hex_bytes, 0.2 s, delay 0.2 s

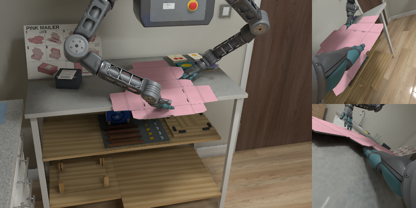R 214 870 1844, -25 96 -15, -83 -29 -47, 29, tips 56 104 74, 27 143 97, 4 153 102, -18 145 97. L 52 847 1427, 0 100 0, -32 1 -95, 29, tips 56 -104 74, 27 -144 97, 5 -153 102, -18 -145 97. Base. Camera 1732, 2 47 88, 100 -4 0

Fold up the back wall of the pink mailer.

800800800800800800B2A8008008008008008008008008008008008007C16097B48277F27E6B35800800800800800800800800800800800800800800800
